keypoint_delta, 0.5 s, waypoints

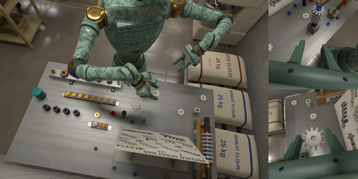R 157 767 333, 69 71 -9, -13 0 -99, 55. L 296 794 511, -65 70 -30, -41 2 91, 38. Base. Camera 1029, 6 91 41, 100 -6 0

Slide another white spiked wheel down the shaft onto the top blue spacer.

R461424554491499520514500538 L500500500 B500500500
